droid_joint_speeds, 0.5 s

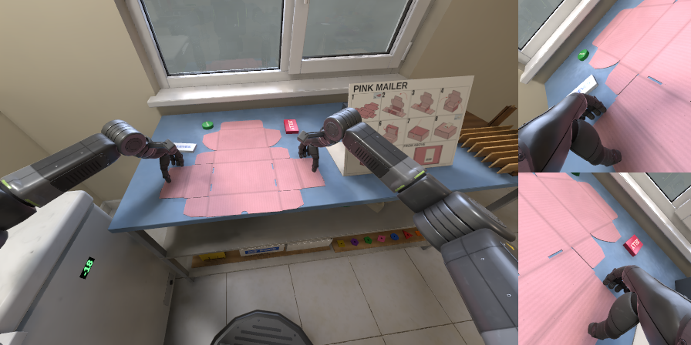R joints 78 21 -61 68 55 -71 16, 665 -108 19, -10 -5 -99, 91 40 -11, 74, tips 15 3 124, 21 91 125, 4 92 125, -12 91 122, -27 93 108. L joints 77 64 -69 93 66 -63 29, 569 375 20, -11 0 -99, -99 1 11, 74, tips 15 -3 125, 21 -91 125, 4 -93 125, -12 -91 122, -28 -93 108. Torso joints 188. Base. Head 7 38. Camera 157 11 490, 68 9 -73, 11 -99 -2

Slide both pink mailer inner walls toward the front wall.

[-0.10, 0.26, -0.03, 0.52, 0.01, -0.08, 0.20, 0.24, 0.000, 0.000, 0.000, 0.000, 0.000, 0.002, 0.000, 0.000, 0.000, 0.000, 0.000, 0.000, 0.000, 0.000, 0.000, -0.12, 0.29, 0.01, 0.54, -0.13, -0.03, 0.38, 0.25, 0.000, 0.000, 0.000, 0.000, 0.000, 0.000, 0.000, 0.005, 0.001, 0.000, 0.000, 0.000, 0.000, 0.000, 0.000, -0.001, 0.000, 0.000, 0.000, 0.00, 0.00]
